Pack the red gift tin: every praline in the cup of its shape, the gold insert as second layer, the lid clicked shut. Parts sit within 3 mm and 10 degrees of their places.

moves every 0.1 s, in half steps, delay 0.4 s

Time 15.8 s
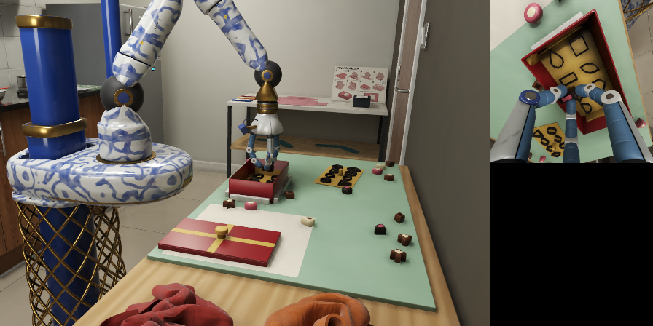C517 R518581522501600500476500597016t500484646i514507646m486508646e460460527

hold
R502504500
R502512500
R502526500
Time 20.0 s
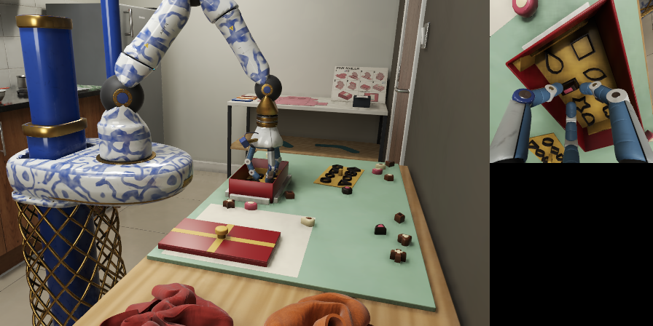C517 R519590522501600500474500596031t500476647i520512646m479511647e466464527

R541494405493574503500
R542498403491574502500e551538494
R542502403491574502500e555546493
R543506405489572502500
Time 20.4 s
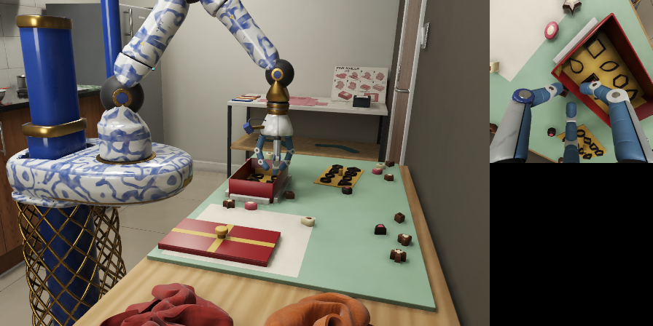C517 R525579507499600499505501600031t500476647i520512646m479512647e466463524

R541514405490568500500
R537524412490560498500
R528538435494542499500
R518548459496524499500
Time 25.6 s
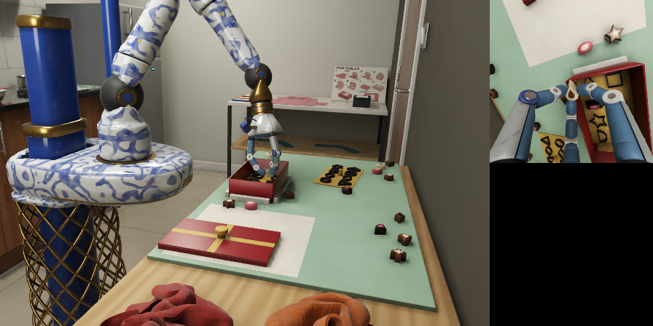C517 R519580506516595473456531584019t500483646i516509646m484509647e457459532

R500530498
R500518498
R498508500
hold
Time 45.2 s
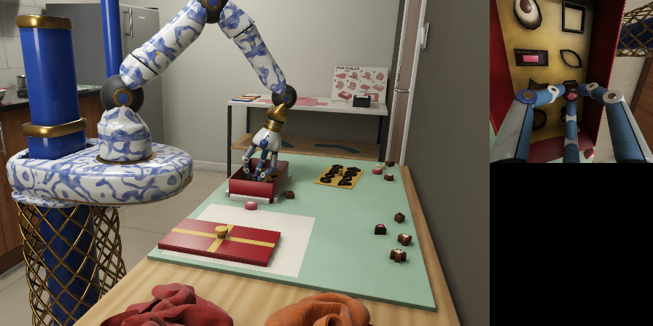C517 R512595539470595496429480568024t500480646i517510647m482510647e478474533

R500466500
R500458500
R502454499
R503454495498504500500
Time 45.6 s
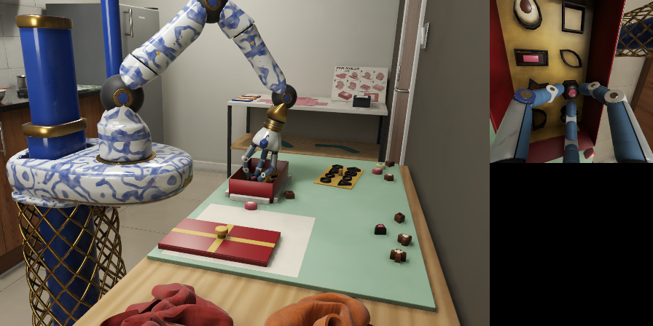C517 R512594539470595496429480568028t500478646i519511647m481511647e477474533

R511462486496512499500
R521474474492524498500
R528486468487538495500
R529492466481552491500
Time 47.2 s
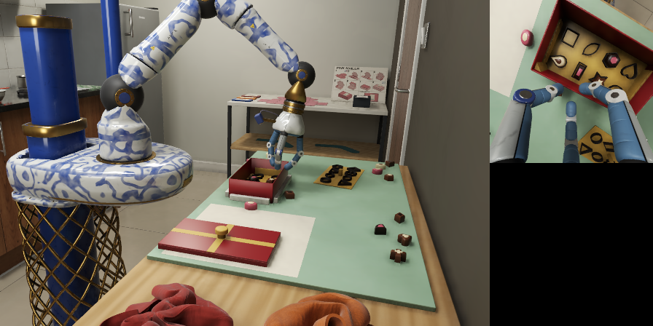C517 R529579518482598492538514591029t500478646i520511647m481511647e475472534

R509536490497512497500
R501532496
R498522500
R498510500
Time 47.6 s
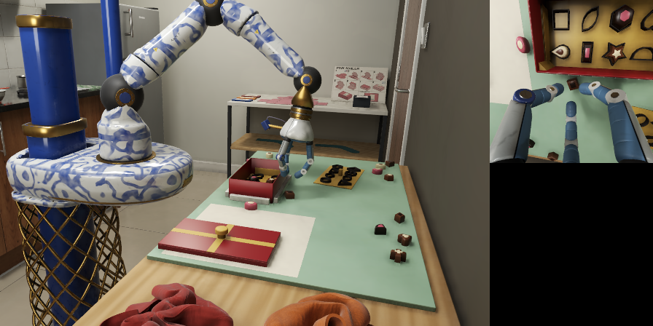C517 R535583511486599491572517568029t500478646i520511647m481511647e479477536

R500502500
hold
hold
R500494500t500496500i503502500m497502500
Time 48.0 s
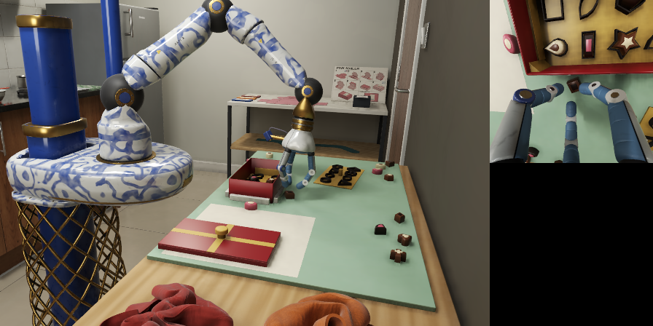C517 R536590510486599490576517563029t500478646i520511647m481511647e482480537

R500490500
R500486500m497502500
R500486500
R498486500500502500500
R498486500500506500500
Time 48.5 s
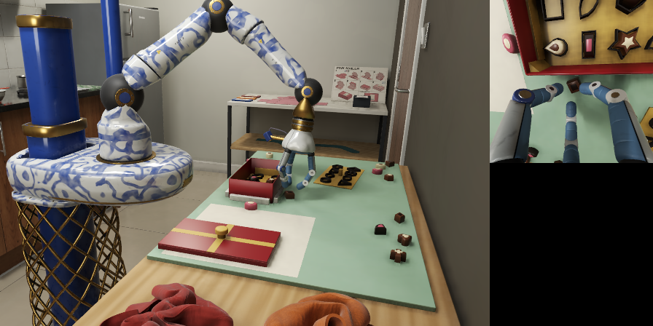C517 R536590510487599490575517563032t500476646i521512647m479512647e482480537

R500484500499518498500
R502484500497530493500
R500486500498548491500
R500486502496562489500e490498518
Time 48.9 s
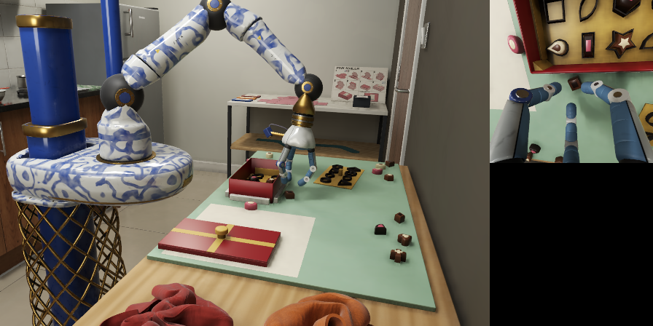C517 R536587510487599490576517563036t500474646i523513647m477513647e481479536

R503486503496570489500e491500522
R503488507498572489500e491500519
R504494507498574489500
R506498510498574489500
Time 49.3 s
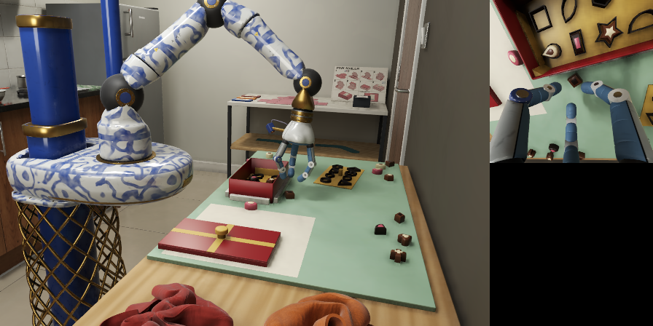C517 R536584510489599492591513539036t500474646i523513647m477513647e479477537

R504504509500574490500
R503510505502574490500
R501512502502572492500
R501512502502566492500e504512519
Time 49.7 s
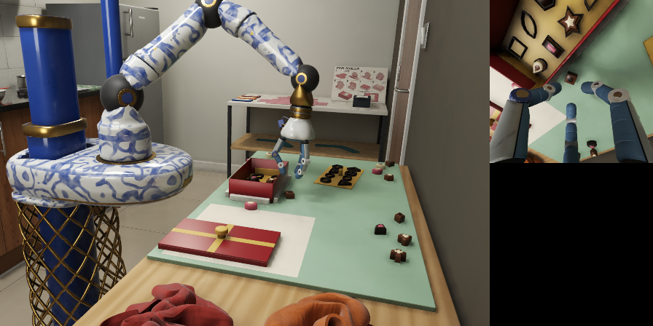C517 R537582512494600495599506485036t500474646i523513647m477513647e477477542

R500514502501554494500
R500514500503540497500
R500514498502522499500
R500514500500508498500
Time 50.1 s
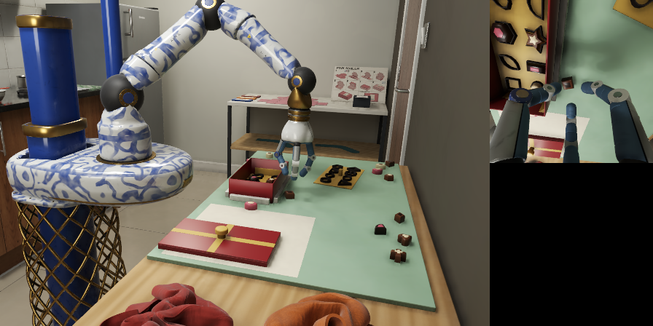C517 R538584513498600499577501437036t500474646i523513647m477513647e477478545

R500514502
R500514500
R500512498
R500510500
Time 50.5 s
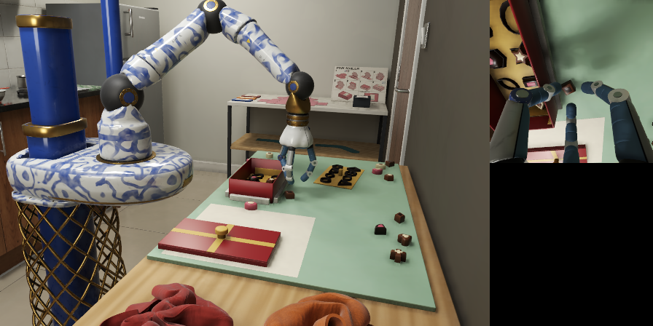C517 R538587513501600501559500419036t500474646i523513647m477513647e478481547

R498506500
hold
hold
hold
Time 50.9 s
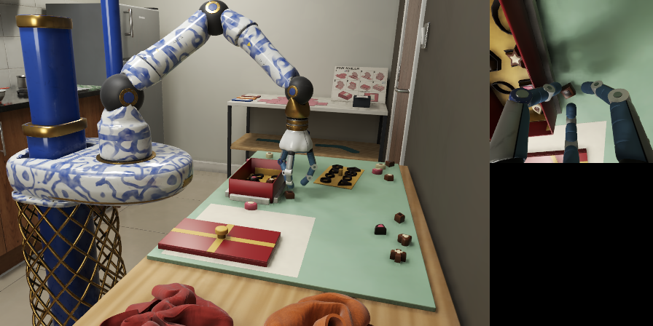C517 R538590514501600501559500419036t500474646i523513647m477513647e479482547

R505502497
R510504494
R512506493
R512510493
R508518494
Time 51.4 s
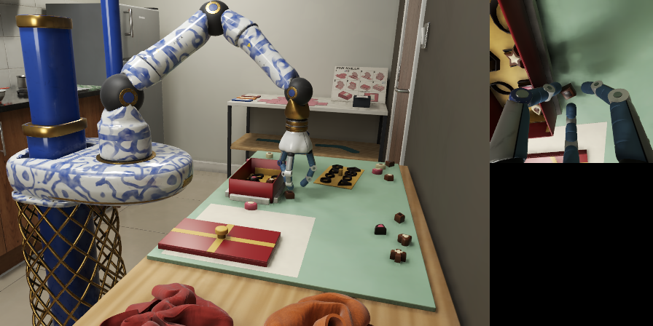C517 R538591513501600501559500419036t500474646i523513647m477513647e479482547

R503522497
R500522498500500500500
R500518500
R500510500
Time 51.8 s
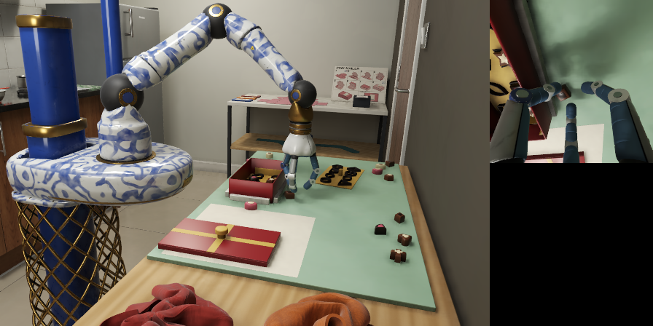C517 R541593512501600501559500419036t500474646i523513647m477513647e482484546

hold
hold
hold
Rt500504500i495497500m505498500
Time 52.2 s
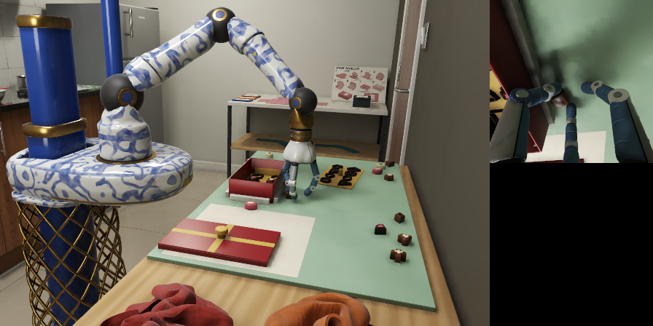C517 R541597512501600501559500419036t500474646i523513647m477513647e484487546

hold
Rt500504500m505497500
Rt500504500i496498500m504497500
Rt500501500i498499499m502498499
Rt500502499i497498498m503498498
R504500499t500503499i496498498m505497498
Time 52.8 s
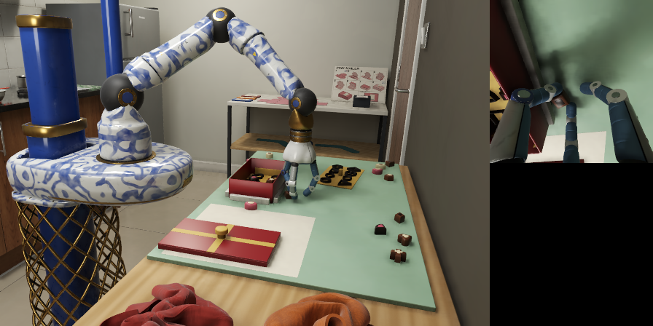C517 R541597512501600501559500419032t500476646i521512647m479512647e484487546

R513500499t500504499m504497499
R521500497m503497499
R528500496
R528500494
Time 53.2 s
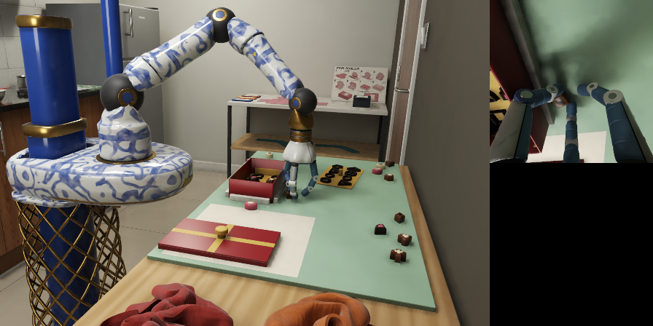C517 R541597512501600501559500419025t500478647i516509646m482511647e484487546

R526500496e513520499
R517500498
hold
hold
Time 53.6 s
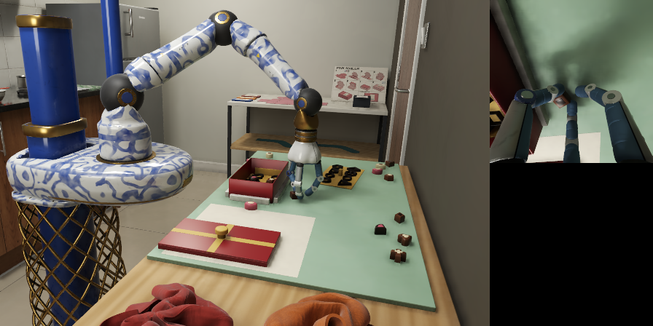C517 R545597511501600501559500419021t500479647i513508645m483511647e486489545

Rm502495498
R500500500
Rt500501499m501498499
Rt500501500m500501500
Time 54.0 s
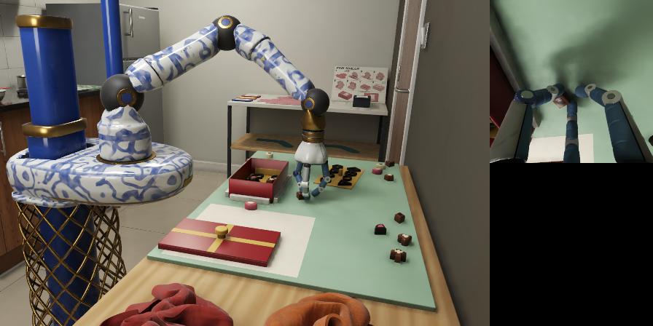C517 R549597511501600501559500419021t500479647i513508645m483511647e488492545

Rt500499500i501501500m500501500
Rt500498500i502501500m499501500
Rt500497500i503502500m498501500
Rt500497500i503502500m497501500
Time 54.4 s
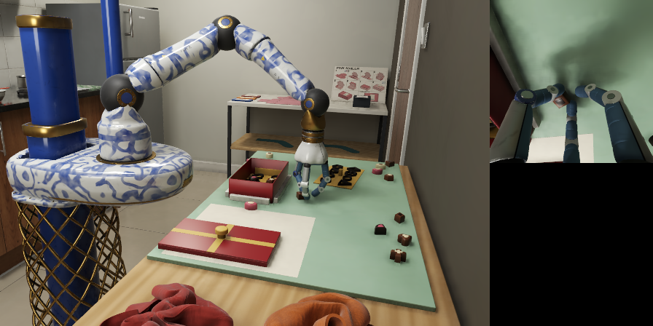C517 R549597511501600501559500419022t500479647i513508645m483511646e488492544

Rt500496500i506504501m495502500
Ri507503501
Ri506503501m497501500
Ri504502501m498500500
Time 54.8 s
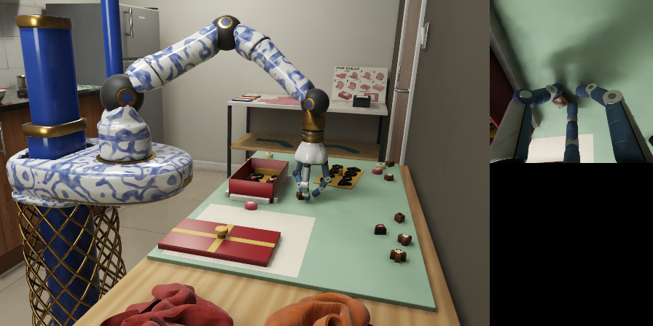C517 R549597511501600501559500419024t500477647i514509645m482512647e488492544

R500490500
R500472500
R496452499502496500500
R492438498504490501500
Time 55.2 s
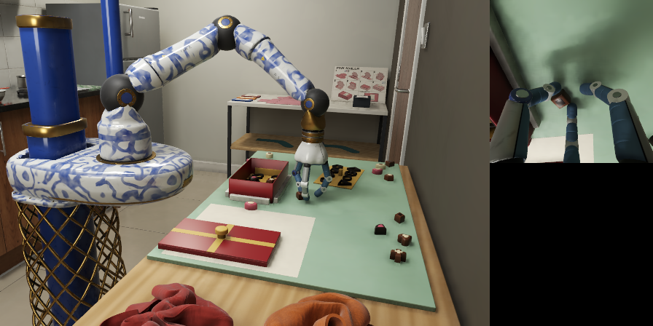C517 R549597511501600501559500419036t500473647i521512646m478514647e488492544

R484452498506482501500
R472486497508470502500
R474514496508470502500
R486526497506480499500
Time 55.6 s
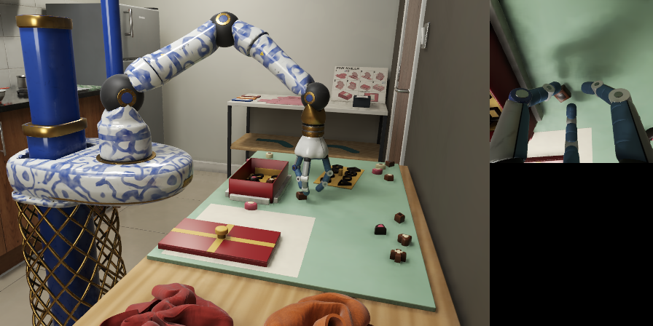C517 R549593511501600501559500420038t500473647i523513646m477514647e486489544

R494522499502490500500
R498510500500496500500
R500502500
hold
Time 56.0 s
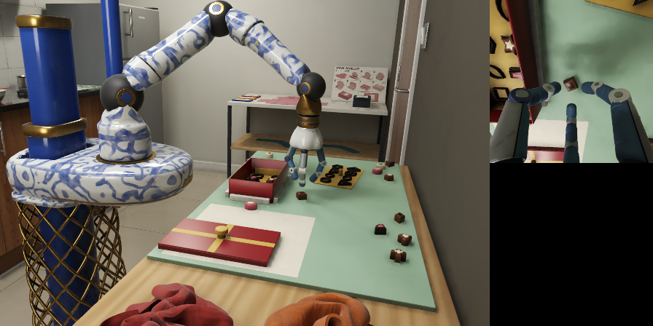C517 R544587510500600506573504432038t500473647i523513646m477514647e483483540

hold
R500506500500498500500
R500512500
R500518500500498500500e509512504
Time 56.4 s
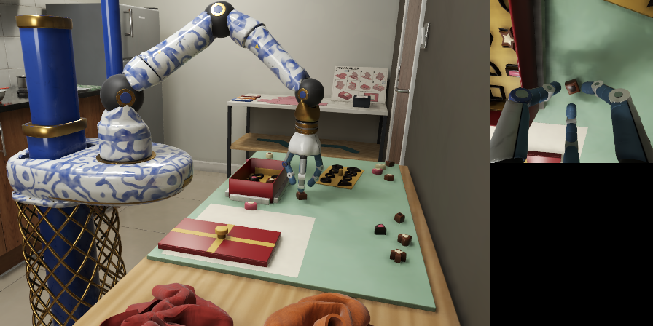C517 R543590510500600507577505436038t500473647i523513646m477514647e484483539

R498524500500498500500e509514504
R500524500e510514500
R500518498e509512498
R500510500
